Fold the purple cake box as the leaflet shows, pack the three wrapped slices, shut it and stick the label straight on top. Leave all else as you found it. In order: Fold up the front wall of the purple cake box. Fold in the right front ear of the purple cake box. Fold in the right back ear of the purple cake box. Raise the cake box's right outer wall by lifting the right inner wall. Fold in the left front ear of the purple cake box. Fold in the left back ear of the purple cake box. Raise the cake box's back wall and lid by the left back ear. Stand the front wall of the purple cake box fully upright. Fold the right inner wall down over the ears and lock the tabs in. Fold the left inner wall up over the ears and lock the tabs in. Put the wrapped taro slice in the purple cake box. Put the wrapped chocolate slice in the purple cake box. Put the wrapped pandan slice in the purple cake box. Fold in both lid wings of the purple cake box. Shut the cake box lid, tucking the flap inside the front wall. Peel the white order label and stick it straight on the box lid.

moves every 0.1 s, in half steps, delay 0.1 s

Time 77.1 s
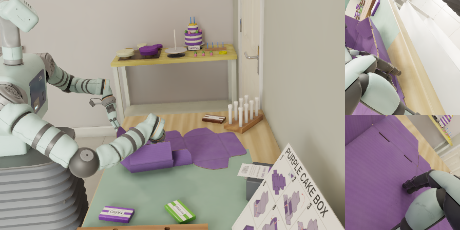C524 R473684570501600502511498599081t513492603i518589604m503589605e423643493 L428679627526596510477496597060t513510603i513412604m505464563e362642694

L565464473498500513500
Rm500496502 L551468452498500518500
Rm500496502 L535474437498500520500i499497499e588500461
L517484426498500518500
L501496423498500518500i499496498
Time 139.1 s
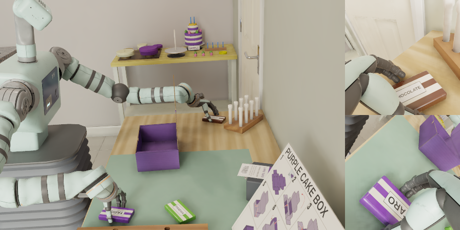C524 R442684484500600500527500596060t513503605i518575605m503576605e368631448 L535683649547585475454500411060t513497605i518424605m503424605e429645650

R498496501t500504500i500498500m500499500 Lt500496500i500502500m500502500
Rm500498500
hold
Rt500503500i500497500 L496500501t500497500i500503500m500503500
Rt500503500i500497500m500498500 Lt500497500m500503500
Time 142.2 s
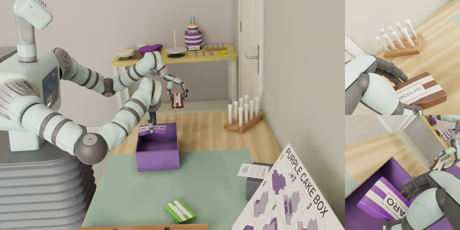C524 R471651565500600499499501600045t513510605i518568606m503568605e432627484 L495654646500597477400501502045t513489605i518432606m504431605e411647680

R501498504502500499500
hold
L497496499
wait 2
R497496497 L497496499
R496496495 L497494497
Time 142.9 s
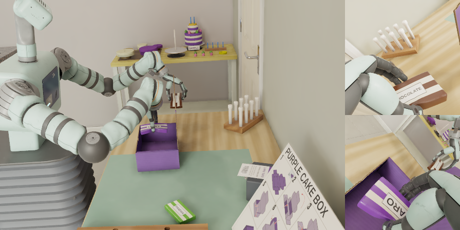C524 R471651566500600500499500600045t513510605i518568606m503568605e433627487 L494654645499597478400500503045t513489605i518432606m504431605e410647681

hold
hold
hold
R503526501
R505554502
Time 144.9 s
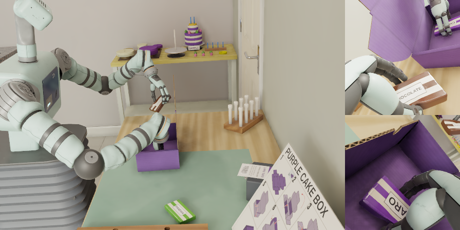C524 R474684567500600500499500600059t512503605i518575605m503575605e426644492 L474652634499600495430503572045t513489605i518432606m504431605e406646686

R497494499 L476492462505538496500
R495474498 L483492451503538497500
R495448498 L488490443502538499500
R493422498 L494490434502538499500e543496460
R492404494 L498492427500538500500e548498449
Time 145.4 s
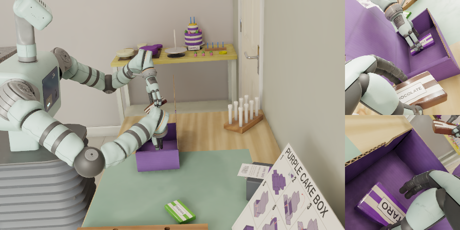C524 R474676567500600500499500600060t512503605i518575605m503576605e427641491 L470651621500600500461500592045t513489605i518432606m504431605e412644682

R490404476 L501490423500538500500e551492446
R488416453 L502490421500536500500e549490440
R491440425 L503498412500534500500e544496432
R493466401 L504512408499528498500
R493480390501508502500e454488434 L503536412499516498500
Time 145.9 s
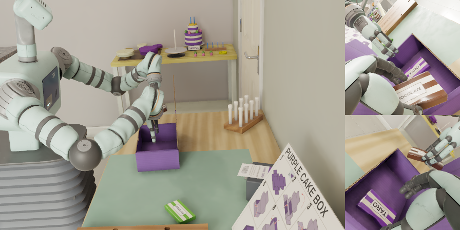C524 R472655554501600500499500600060t512503605i518575605m503576605e428629480 L471651599500600500494500600045t513489605i518432606m504431605e425642667

R495482394501516502500 L501558425497506499500
R499486411500526500500 L504580456
R501488430500536500500 L505592485
R504490444498538501500 L504582501e470540474
R503492448498538501500 L503562503e476530481
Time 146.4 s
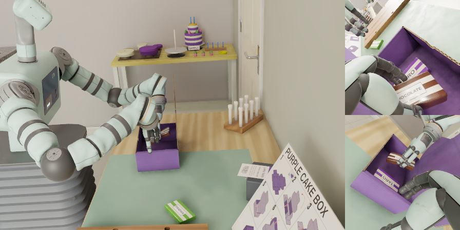C524 R472652529500600501522499597060t512503605i518575605m503576605e415625463 L473671585500600499500501600045t513489605i518432606m504431605e424651652

R503494448500538500500 L501542504e485518488
R506496445500538500500t500497500i500504500m500503500 L501530502e490512491
R511502435500538500500t500493500i500507500m500507500 L501528502502500499500
R514510425500538500500i500507500 L501524502t500499500
R522518416500536500500m500504500 L501512502t500502500i500498500m500499500
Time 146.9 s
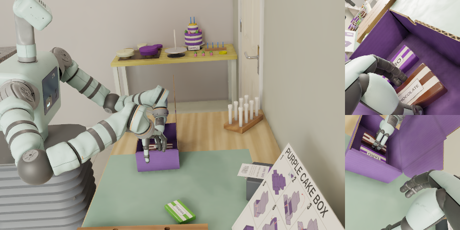C524 R475652512500600501556499583069t512499605i518580605m503580605e404621454 L474682585500600500500500600045t513490605i518432606m504431605e419656649

R527528408498532501500 Lt500505500i500495500m500495500
R528532405498530501500 Lt500507500i500493500m500493500
R530532405499530498500
R529534407497528499500
R525532413498526501500e500520506 L496496501
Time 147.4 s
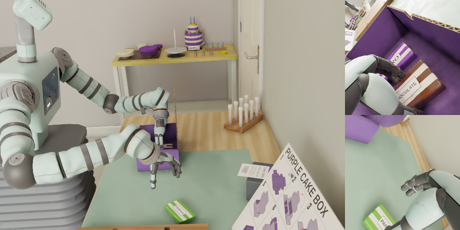C524 R483661486500600501579499562074t512496605i518583605m503582605e396621450 L474683585500600500500500600059t513496605i518425606m504425605e419657648

R519522434499520498500
R513514457497514499500 L496494501
R506506481 L497478503
L495456504
L492432503
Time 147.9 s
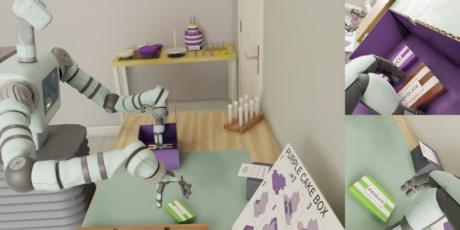C524 R488666472500600500586500551074t512496605i518583605m503582605e396624451 L474680585500600500500500600060t513497605i518425606m504424605e419656649

L492416503
R496496501 L492408507e531464515
L491408516e530462519
L492424539e521462535
L494440557
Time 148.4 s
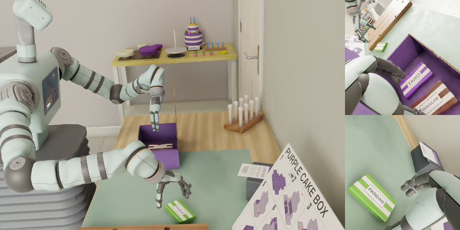C524 R487666472500600500586500551074t512496605i518583605m503582605e396624451 L472658588501600500500500600060t513497605i518425606m504424605e427647654

L495458553
L496476537
L498488520
L498494507
hold
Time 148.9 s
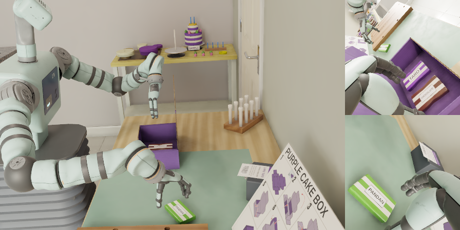C524 R487666472500600500586500551074t512496605i518583605m503582605e396624451 L471650598500600500500500600060t513497605i518425606m504424605e427641664

hold
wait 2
R499494503 L499498503
R499494504 L499498504
hold
L497498503
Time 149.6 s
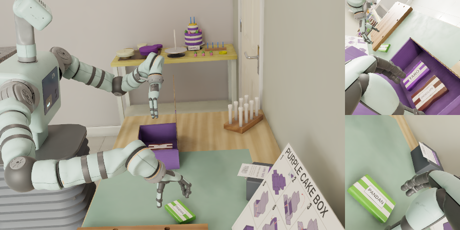C524 R488666473500600500586500551074t512496605i518583605m503582605e396624451 L472650598500600500500500600060t513497605i518425606m504424605e427641664

R497496503
hold
R501506510 L500490506499502498500t500496500i500504500m500504500
R509526526500502500500 L505474513501506496500t500497500i500502500m500501500
R516540539 L511464519501510496500t500499500i500501500m500501500
R516546541500502500500 L512460521500512494500i499500500m500501500
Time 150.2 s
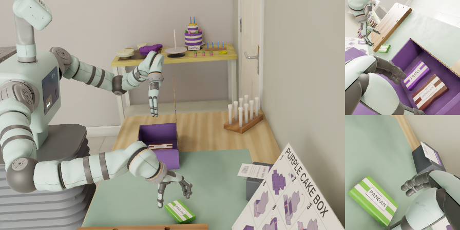C524 R489669475500600500587500550074t512496605i518583605m503582605e397626453 L472648599502600500502500600056t513495605i518427606m504426605e428639665

R511544530 L510460524500512494500t500497500i500502500m500502500
R503540516499502498500 L510460522500510494500t500501500i500499500m500500501e514474504
R498536507t500504500i500494500m500495500 L510458522502510493500t500497500i500502500m500501500e513474502
R497528503t500510500i500489500m500490500 L510460522502512493500t499500500i500501500m500501500
R498518501t500511500i500487500m500488500 L512460521500512494500t500498500
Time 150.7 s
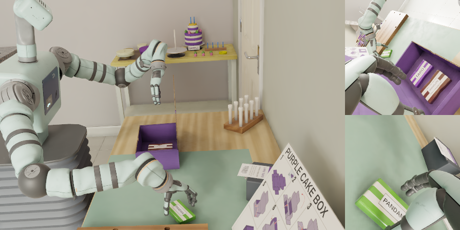C524 R491682482500600500587500549073t512497605i518582605m503582605e400633457 L476637605508600500512499599055t513494605i518427606m504427606e432631667

Rt500510500i500495500m500495500 L512460521501510496500t500497500i500502500m500502500
Rt500503500i500496500m500495500 L510462522501510496500t500499500i500500499m500501500
Rt500503500 L509464520500510494500i500500499
Rt500500499m500499500 L507472514501508496500t500501500i500499500
Rt500503500i500497500m500499500 L500486506501504497500
